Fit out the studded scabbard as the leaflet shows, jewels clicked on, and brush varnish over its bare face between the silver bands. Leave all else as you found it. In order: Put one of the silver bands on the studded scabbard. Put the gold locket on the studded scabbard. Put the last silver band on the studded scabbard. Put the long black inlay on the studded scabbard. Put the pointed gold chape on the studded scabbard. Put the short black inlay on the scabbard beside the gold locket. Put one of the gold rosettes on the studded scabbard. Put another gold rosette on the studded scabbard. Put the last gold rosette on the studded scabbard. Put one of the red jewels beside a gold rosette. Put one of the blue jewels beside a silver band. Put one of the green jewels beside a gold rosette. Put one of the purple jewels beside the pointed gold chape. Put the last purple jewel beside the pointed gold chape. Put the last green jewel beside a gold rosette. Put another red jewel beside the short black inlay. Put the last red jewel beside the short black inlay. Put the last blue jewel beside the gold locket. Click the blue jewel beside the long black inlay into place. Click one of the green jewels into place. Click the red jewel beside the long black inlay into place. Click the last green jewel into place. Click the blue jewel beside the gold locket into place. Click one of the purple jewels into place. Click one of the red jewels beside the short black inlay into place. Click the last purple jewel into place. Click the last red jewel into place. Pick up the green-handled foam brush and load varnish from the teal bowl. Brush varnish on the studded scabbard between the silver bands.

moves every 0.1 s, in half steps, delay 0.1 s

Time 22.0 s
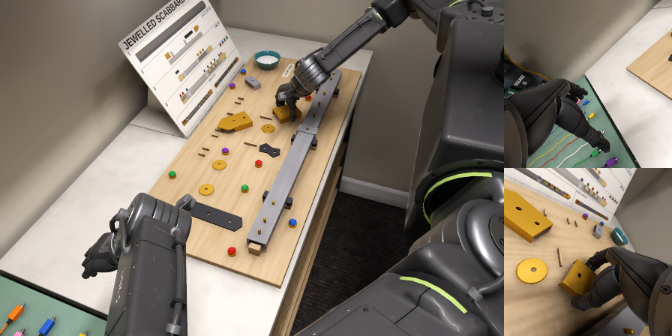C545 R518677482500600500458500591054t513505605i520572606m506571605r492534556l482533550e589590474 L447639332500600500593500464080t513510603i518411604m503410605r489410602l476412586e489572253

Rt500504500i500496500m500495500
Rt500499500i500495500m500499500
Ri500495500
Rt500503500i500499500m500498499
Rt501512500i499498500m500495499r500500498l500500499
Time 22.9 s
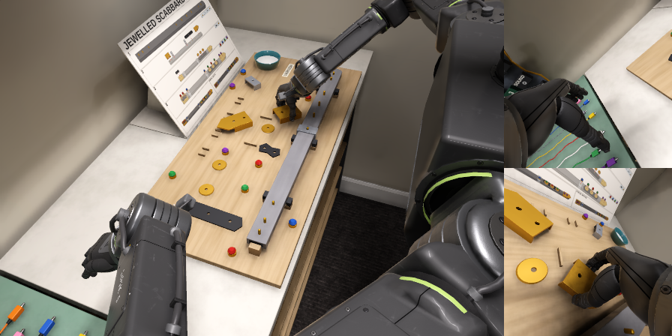C545 R518677482500600500458500591047t513508605i520568605m505568605r492534553l483533548e589590474 L447639332500600500593500464080t513510603i518411604m503410605r489410602l476412586e489572253

R501454491500498500500t500517498i500491499r500500498l500500498
R499430481500496500500r500500498l500500498
R493424455500490500500
R487438421500482500500r500500498l500501498
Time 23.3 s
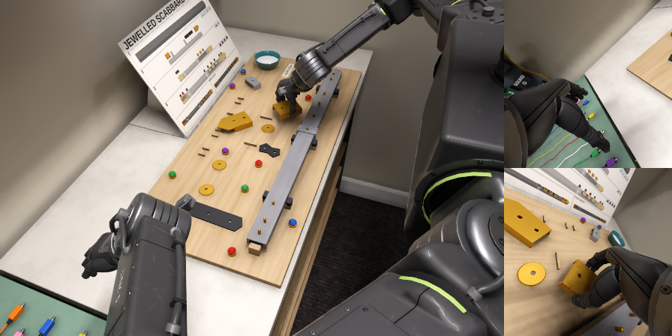C545 R518671481500600500458500591047t513508605i520568605m506568605r492534551l482533546e592588474 L447639332500600500593500464080t513510603i518411604m503410605r489410602l476412586e489572253

R481462391500476500500e477492502
R479482375498472501500
R479494369498472501500r499501498l500501499
R480498366498470501500
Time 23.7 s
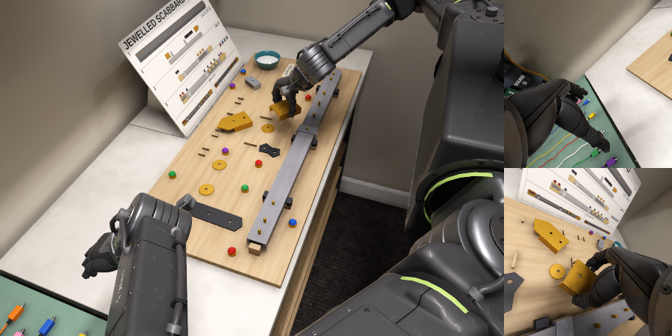C545 R515663463500600501445499584047t513508605i520568605m506568605r492534549l482534544e588587474 L447639332500600500593500464080t513510603i518411604m503410605r489410602l476412586e489572253

R480498364500470500500
R480498366500470500500e413512491
R478498367498470501500e404512484
R478500365498470501500e380494473
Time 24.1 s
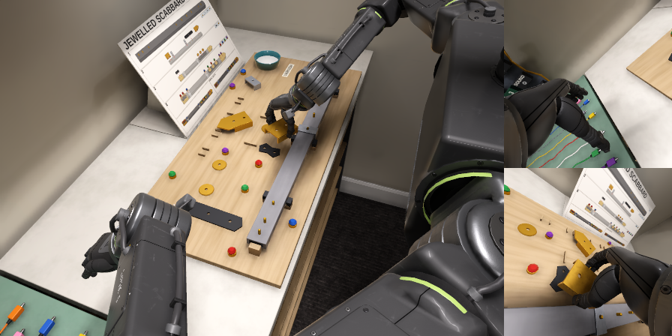C545 R511663444500600501434499575047t513508605i520568605m506568605r491535548l482534543e579589473 L447639332500600500593500464080t513510603i518411604m503410605r489410602l476412586e489572253

R478500365498470501500e361470462
R478498367498470501500r500501499l500501499e341448439
R480496371500470500500e343444426
R482496370500470500500e353450409
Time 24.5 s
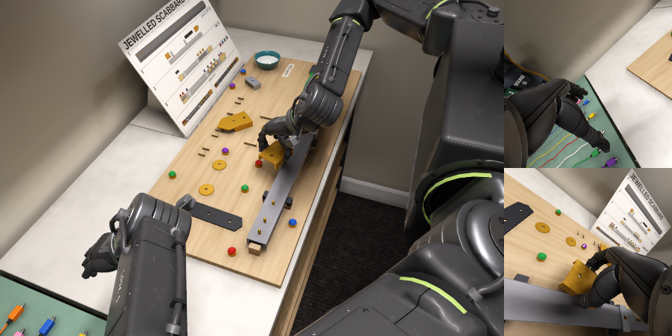C545 R507663421499600500422499562047t513508605i520568605m506568605r491535547l482535543e557586468 L447639332500600500593500464080t513510603i518411604m503410605r489410602l476412586e489572253

R482498370500470500500e366460398
R482498370500470500500e385476397
R483498378498472501500e402478392
R483498391498476501500e418472394
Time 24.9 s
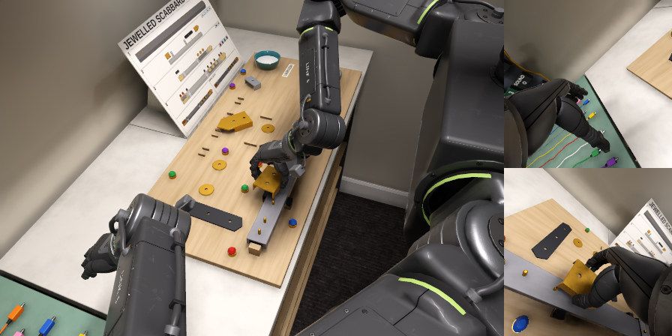C545 R504663400499600500412499548047t513508605i520568605m506568605r491535547l482535542e533579452 L447639332500600500593500464080t513510603i518411604m503410605r489410602l476412586e489572253

R489504416498482501500e438470412
R492512447500488500500e460488436
R498516473
hold
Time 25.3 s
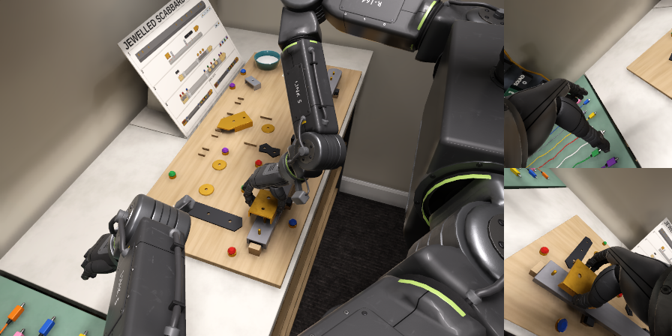C545 R501664384499600500407499537047t513508605i520568605m506568605r491535547l482535542e522575436 L447639331500600500593500464080t513510603i518411604m503410605r489410602l476412586e489572253

hold
hold
hold
hold
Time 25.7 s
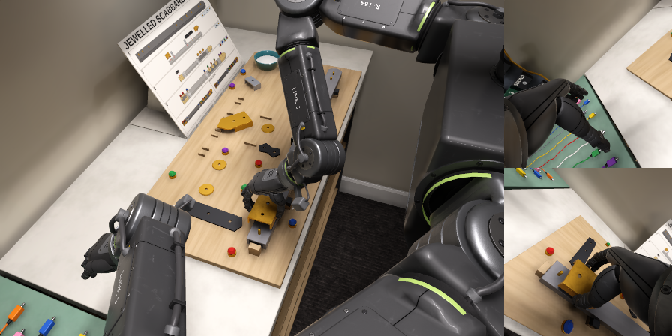C545 R501665383499600500407499536047t513508605i520568605m506568605r491535547l482535542e521576434 L447639332500600500593500464080t513510603i518411604m503410605r489410602l476412586e489572253

hold
R503500503
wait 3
R503500501
R501502497
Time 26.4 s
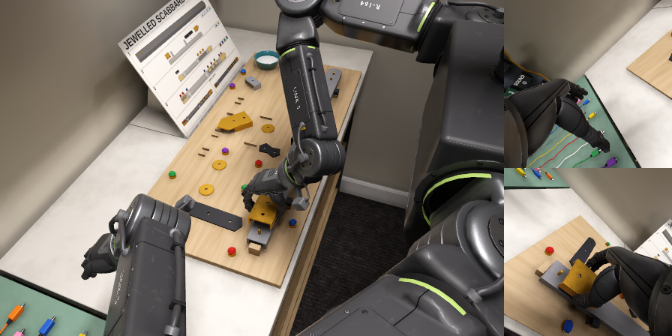C545 R501665383499600500407499536047t513508605i520568605m506568605r491535547l482535542e521576434 L447639332500600500593500464080t513510603i518411604m503410605r489410602l476412586e489572253

R500502494
R498504490
R500504489501500497500
R499504487
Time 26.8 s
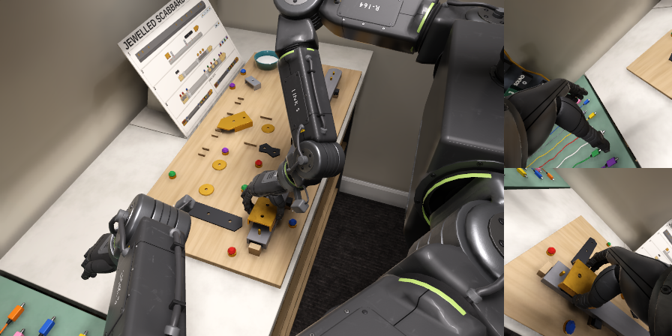C545 R501666382499600500407499537047t513508605i520568605m506568605r491535547l482535542e520577433 L447639332500600500593500464080t513510603i518411604m503410605r489410602l476412586e489572253

R498504488
R498504488502500499500
R498504490
R500504489502500499500
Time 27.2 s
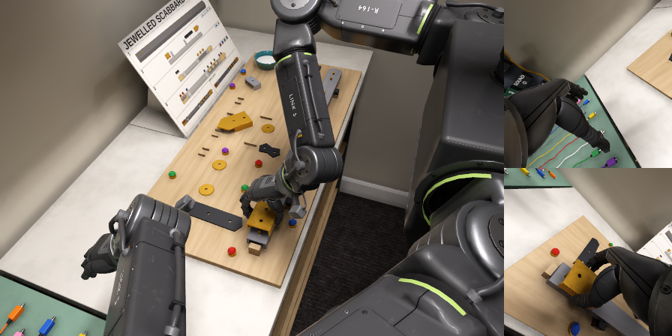C545 R500667380500600501407500537047t513508605i520568605m506568605r491535547l482535542e519578432 L447639332500600500593500464080t513510603i518411604m503410605r489410602l476412586e489572253

R500504489
R499504487502500499500
R498504490
R499506492t502517498r500501500
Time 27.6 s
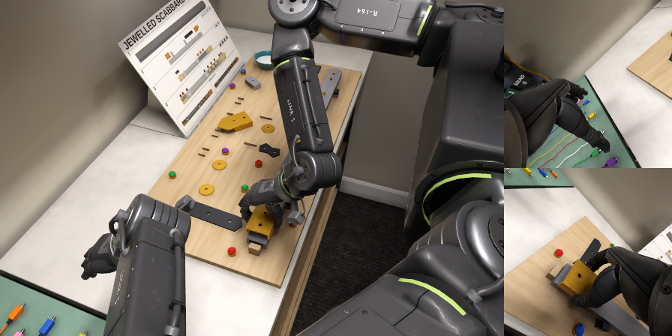C545 R500668378501600502407500537047t513508605i520568605m506568605r491535547l482535542e518579429 L447639332500600500593500464080t513510603i518411604m503410605r489410602l476412586e489572253

R501506497
R502506499
R503508501
R503510501
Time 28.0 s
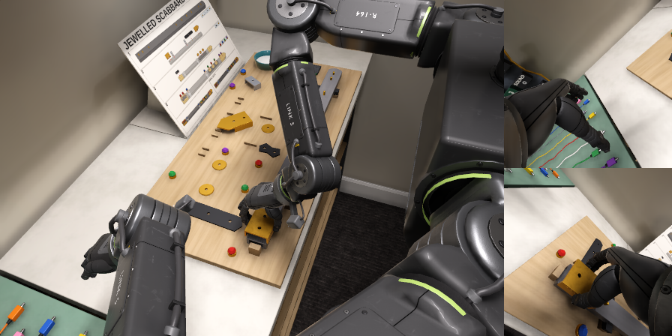C545 R499669377501600502407500537047t514508605i520567605m506567605r492536547l482535542e518580428 L447639332500600500593500464080t513510603i518411604m503410605r489410602l476412586e489572253

R503512501e497504493
R503512501
R503512501
R503512501500502500500
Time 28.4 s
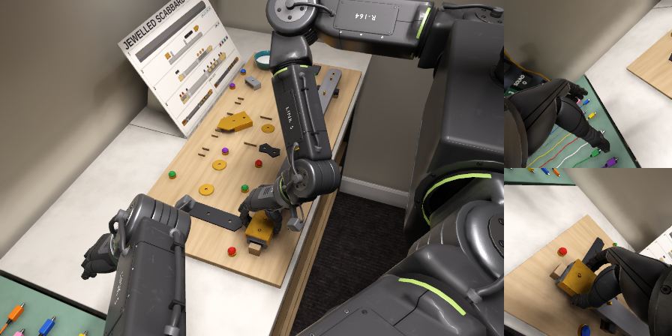C545 R499671377501600502407500536047t514508605i520567605m506567605r492536547l482535542e517581427 L447639332500600500593500464080t513510603i518411604m503410605r489410602l476412586e489572253

R503510501
R503508501
Rt500518498i499492499
hold
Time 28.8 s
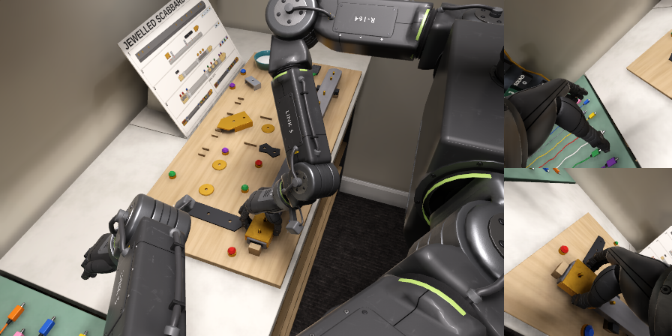C545 R499673377501600502407500537047t513508605i520567605m506567605r492536547l482535542e517583427 L447639332500600500593500464080t513510603i518411604m503410605r489410602l476412586e489572253

hold
Rt500515499i499493500m499492499
R503500501t500506500i500497500m500497500
Rt500499500i500501500m501500500
Rt500499500m500501500
Rt500499500i500502500m500502500
R503498501t500498500i500502500m500502500
R503484501t500496500i500505500m500505500
R502466506t500497500r500500501l500499501
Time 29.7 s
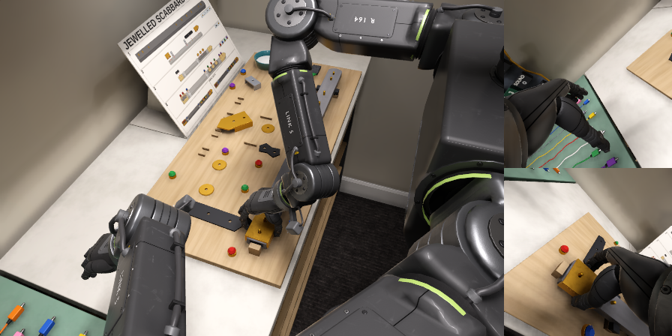C545 R499673377501600502407500537052t513505605i520570605m506570605r492536547l482535542e517583427 L447639332500600500593500464080t513510603i518411604m503410605r489410602l476412586e489572253

R500442523500502500500t500495500i500507500m499507500r500498505l500498504
R500428549500504500500t500498500r500499504l500499503e528434551
R499440586500510500500r500498504l501499505e545436573
R497462615500512500500r500498503l500500503e560446588
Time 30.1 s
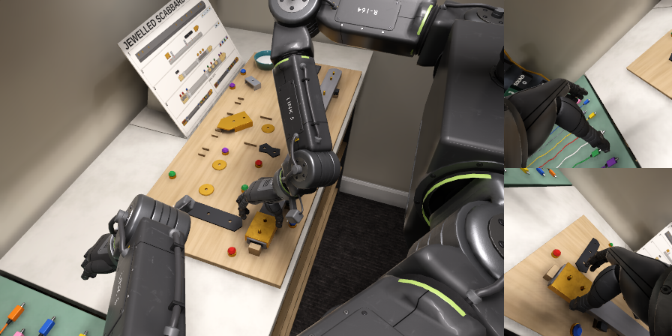C545 R499665380501600502408500538064t513500605i520577606m505577605r492535550l481534545e519577431 L447639331500600500593500464080t513510603i518411604m503410605r489410602l476412586e489572253

R496484634500516500500e571460595
R497494641500516500500r500500502l500500501e580470596
R497498643500516500500r500501502l501499502e595490601
R497498643500516500500r500501502e611514605
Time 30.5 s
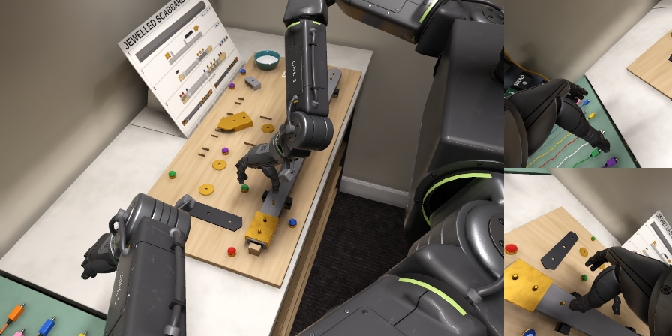C545 R498661403501600502411500546065t513501605i520578605m505578605r492533554l482533549e534569450 L447639332500600500593500464080t513510603i518411604m503410605r489410602l476412586e489572253

R497500643500516500500e627536605
R495500643501516502500e636552595
R497500643501516502500e633554577
R496500645501516502500e626554559
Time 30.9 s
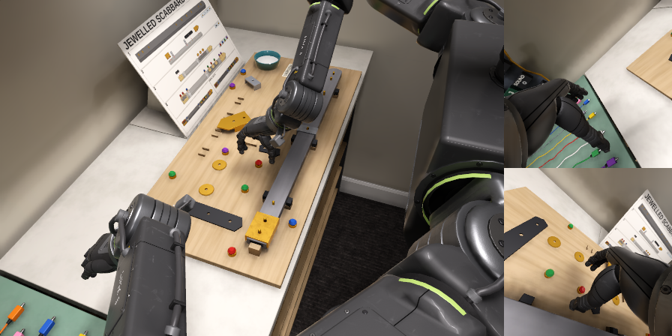C545 R497661424502600501415501553065t513501605i520578605m505578605r492534555l482533550e550573464 L447639332500600500593500464080t513510603i518411604m503410605r489410602l476412586e489572253

R495498643501516502500e615550543 Le498500501
R496500645501516502500e597538529
R498498644501516502500
R498500644501516502500
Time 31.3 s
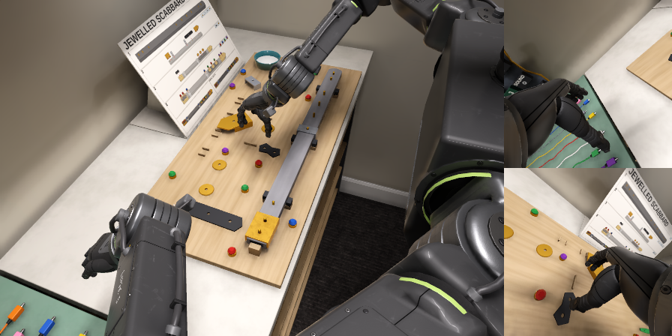C545 R496661448501600501420501560065t513501605i520578605m505578605r492534555l482533550e570581472 L447639332500600500593500464080t513510603i518411604m503410605r489410602l476412586e489572253

R495498641501516502500
R495498641501516502500
R495498641501516502500
R495496641501516502500e496496501
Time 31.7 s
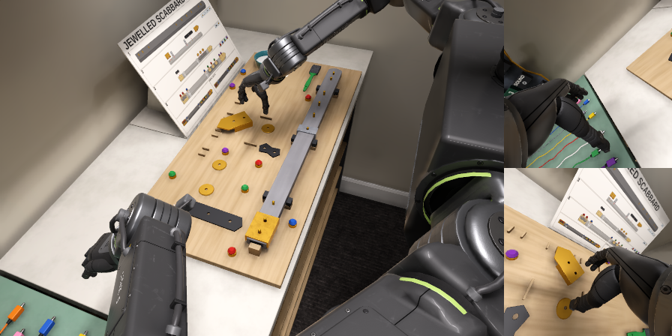C545 R495661472501600500426501567065t513501605i520578605m505578605r492534555l482533550e578582474 L447639332500600500593500464080t513510603i518411604m503410605r489410602l476412586e489573253

R494496640501516502500e487494499
R494496640501516502500
R494496640503516501500
R493498638503516501500e460520492
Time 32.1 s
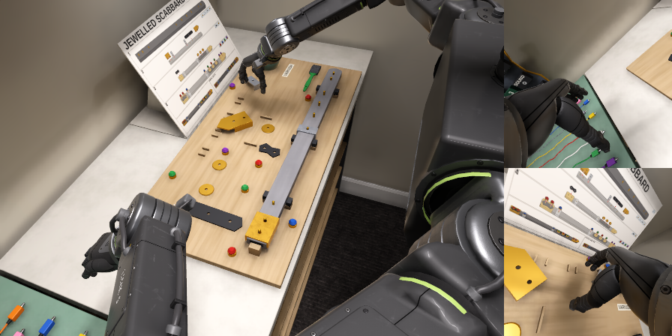C545 R494661495501600499432501574065t513501605i520578605m505578605r492534555l482533550e577582474 L447639332500600500593500464080t513510603i518411604m503410605r489410602l476412586e489573253

R493508621503514501500
R495520598501512502500
R496530562
R496532529
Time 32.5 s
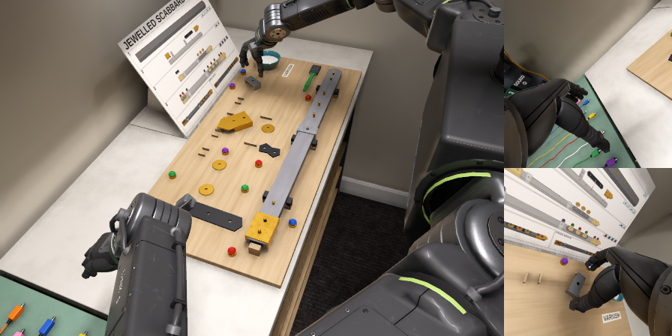C545 R494662517501600499439501579065t513501605i520578605m505578605r492534555l482533550e571586472 L447639332500600500593500464080t513510603i518411604m503410605r489410602l476412586e489573253

R498524507
hold
R499504498
hold
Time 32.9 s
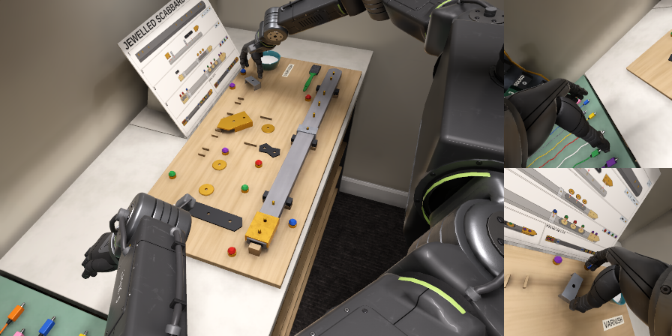C545 R493667521500600500440500580065t513501605i520578605m505578605r492534555l482533550e567589471 L447639332500600500593500464080t513510603i518411604m503410605r489410602l476412586e489573253

hold
hold
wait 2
R502496493
hold
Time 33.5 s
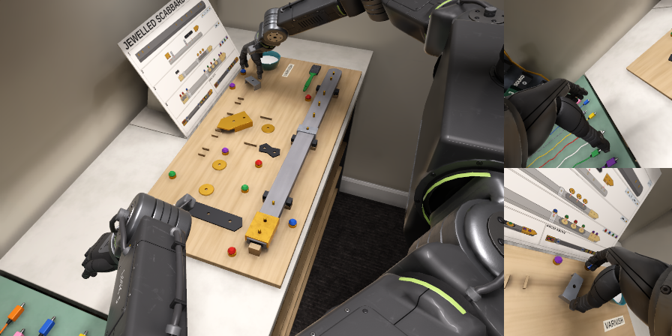C545 R493667521500600500440500580065t513501605i520578605m505578605r492534555l482533550e567589471 L447639332500600500593500464080t513510603i518411604m503410605r489410602l476412586e489573253

hold
hold
R501498497
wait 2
R501510497
R502522499
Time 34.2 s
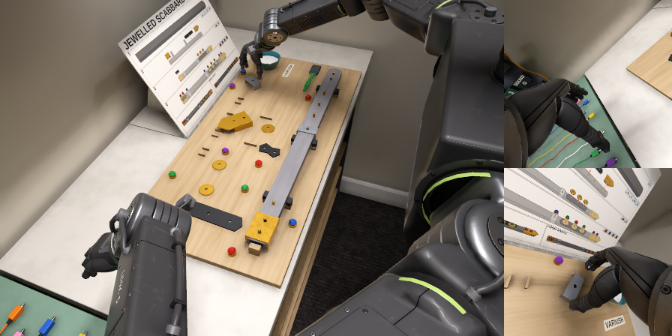C545 R493667520500600500440500580065t513501605i520578605m505578605r492534555l482533550e567589471 L447639332500600500593500464080t513510603i518411604m503410605r489410602l476412586e489573253

R504538499
R504546499
R504542499
R501532497t500502500i500498500m500497500
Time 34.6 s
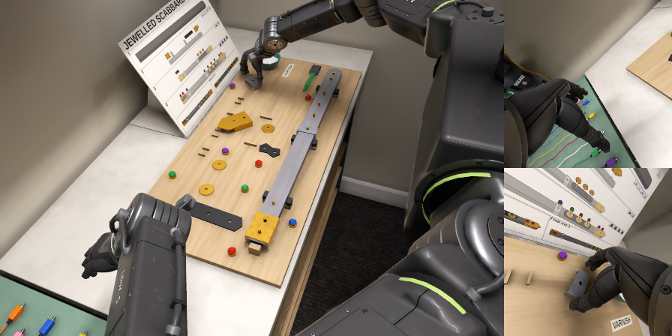C545 R493674520500600499440500580065t513501605i520578605m505578605r492534555l482533550e565593470 L447639332500600500593500464080t513510603i518411604m503410605r489410602l476412586e489573253

R502518499t500504500i500496500m500495500
Rt500504500i500496500m500495500
R501502497t500504500i500496500m500495500
Rt500504500i500496500m500495500
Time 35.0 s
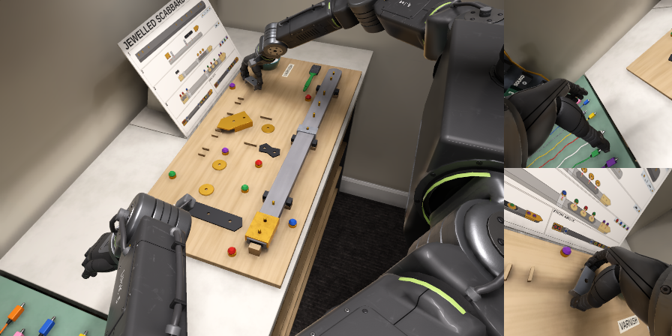C545 R493677521500600500440500580056t513505605i520574605m505572605r492534555l482533550e564595469 L447639332500600500593500464080t513510603i518411604m503410605r489410602l476412586e489573253

Rt500504500i500496500m500495500
Rt499504500i500495500m500495500
Rt499499500i500495500m500500499
Ri500495500
Rt500504500i499499500m500498500
